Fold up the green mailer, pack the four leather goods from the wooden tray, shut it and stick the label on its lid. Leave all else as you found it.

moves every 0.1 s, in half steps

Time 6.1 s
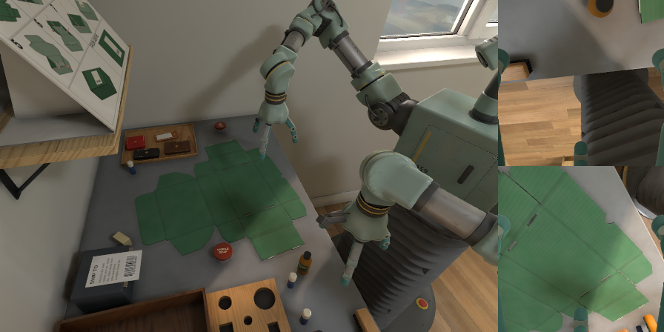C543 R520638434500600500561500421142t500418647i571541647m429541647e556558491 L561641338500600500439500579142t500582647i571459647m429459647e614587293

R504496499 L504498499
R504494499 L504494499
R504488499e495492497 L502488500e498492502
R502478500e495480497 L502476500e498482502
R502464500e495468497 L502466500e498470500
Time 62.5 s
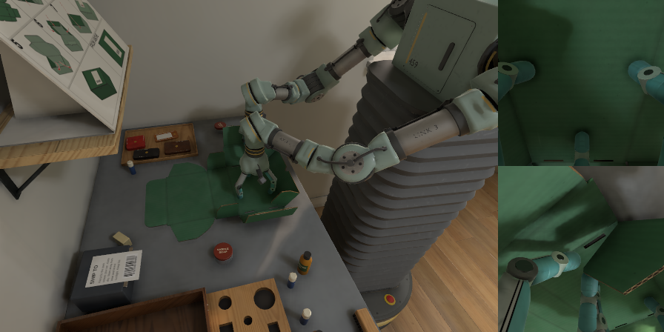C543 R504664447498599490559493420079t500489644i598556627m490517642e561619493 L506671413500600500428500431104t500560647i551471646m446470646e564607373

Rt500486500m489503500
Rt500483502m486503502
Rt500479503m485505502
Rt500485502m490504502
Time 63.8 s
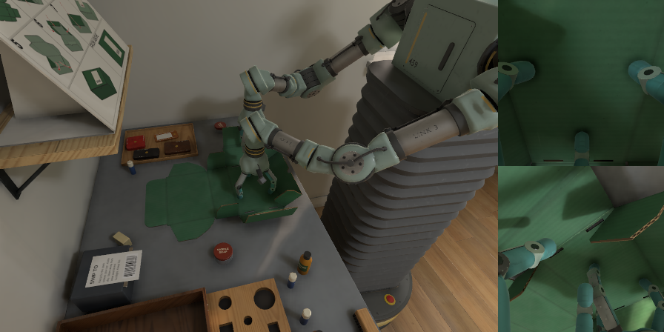C543 R502652446498599490558493419108t500464647i598556627m471522645e556615494 L506671413500600500428500431104t500560647i551471646m446470646e564607373

R420476483498512502500t500501500e458464448
R406490480497514504500m499498501
R402494480497514504500
R400494479499514506500
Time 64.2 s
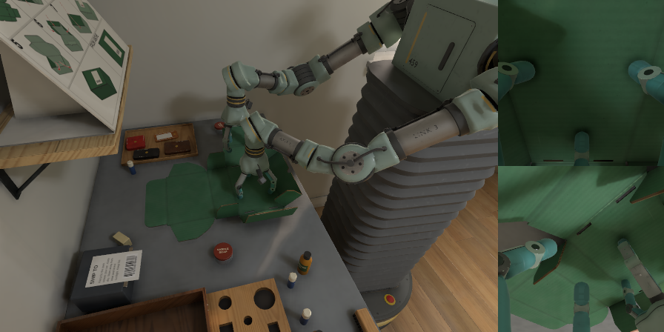C543 R487650443496599489552492415107t500464647i598556627m469519647e548608485 L506671413500600500428500431104t500560647i551471646m446470646e564607373

R404498480499514506500
R423518486499512506500
R447540491499510506500
R472558496
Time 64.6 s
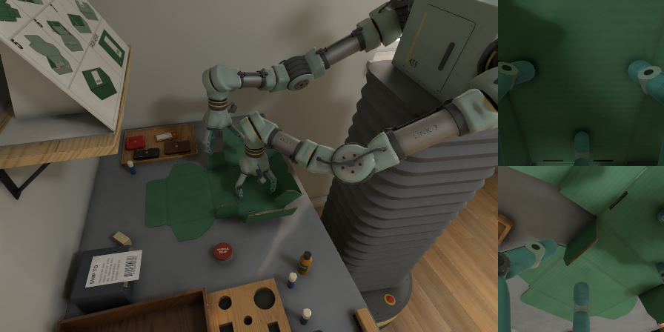C543 R473652440494599488545492411107t500464647i598556627m469518647e541598476 L506671413500600500428500431104t500560647i551471646m446470646e564607373

R488558500
R498540500
hold
R502504498
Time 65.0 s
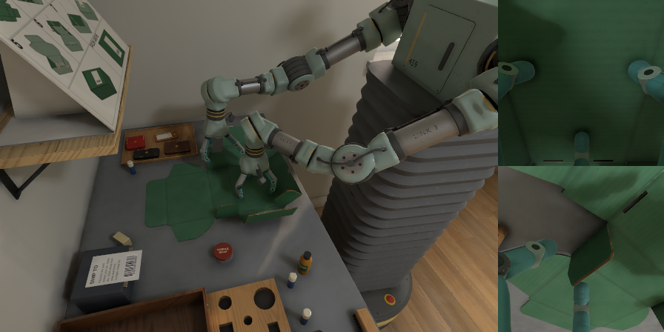C543 R471660440492599488544493411107t500464647i598556627m469518647e541598474 L506671413500600500428500431104t500560647i551471646m446470646e564607373

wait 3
R502498500
hold
R504498501
hold
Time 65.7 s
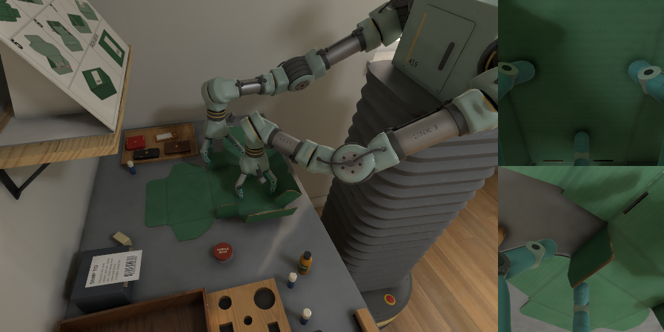C543 R471660440492599488544493411107t500464647i598556627m469518647e541598474 L506671413500600500428500431104t500560647i551471646m446470646e564607373

hold
hold
Rt500510500m508495500
Rt500512502m508495502
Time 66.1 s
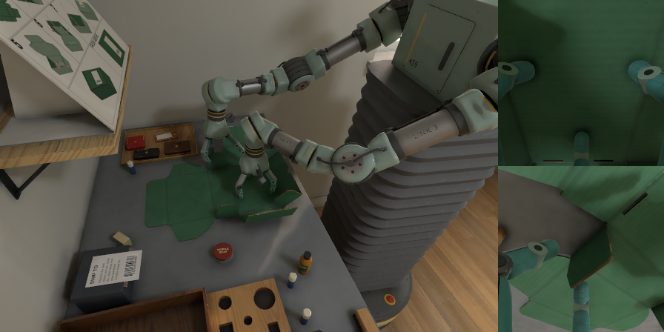C543 R471660440492599488544493411104t500467647i598556627m470518647e541598474 L506671413500600500428500431104t500560647i551471646m446470646e564607373

Rt500517499m514491497
Rt500519496m515491495
Rt500521494m516491494
Rt500520493m514492495
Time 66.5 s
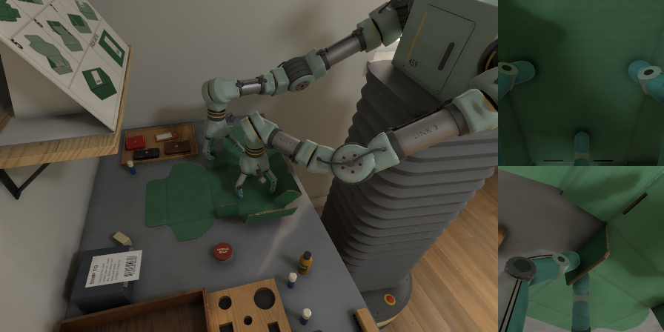C543 R471660440492599488544493411073t500493643i598556627m489507643e541598474 L506671413500600500428500431104t500560647i551471646m446470646e564607373

Rt500516494m513493495
Rt500520490m513491493
Rt500520489
Rt500521487
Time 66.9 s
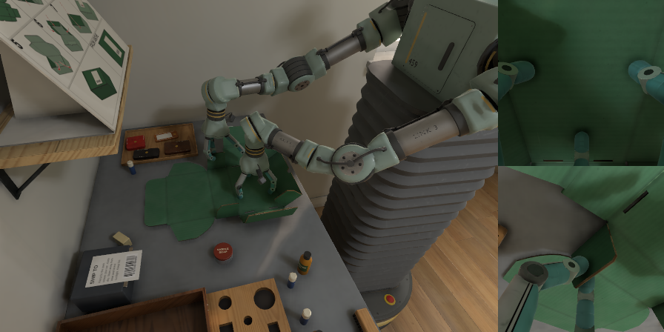C543 R471660440492599488544493411069t500500643i598556627m492512644e541598474 L506671413500600500428500431104t500560647i551471646m446470646e564607373

Rm511485492
Rt500517488m511484491
Rm511482491
R506500501
R513494505503498496500 L512526492
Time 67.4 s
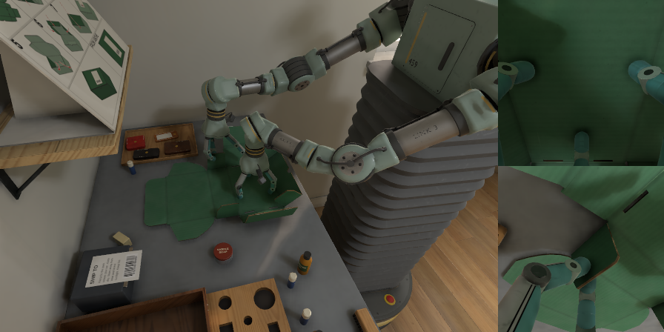C543 R471660440492599488545493411071t500502643i598556627m492514644e541598474 L506671413500600500428500431104t500560647i551471646m446470646e564607373

R525488509504496491500 L512528492
R539482508505496487500
R550482506503496484500
R560486504504496480500
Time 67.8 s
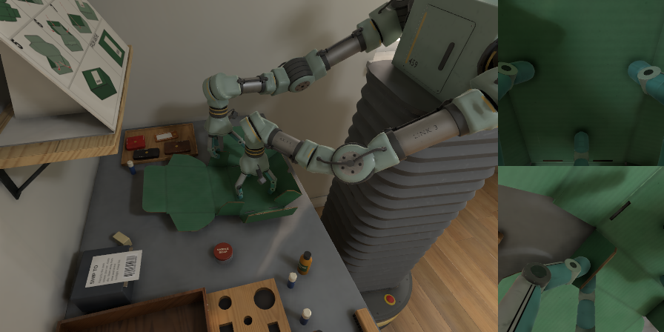C543 R476657441497599490546492412071t500502643i598556627m491513645e542600475 L506671413500600500428500431104t500559647i551471646m446469645e564607373

R566492506505498477500
R568502506507498475500
R566512506507500475500
R560520504507500475500
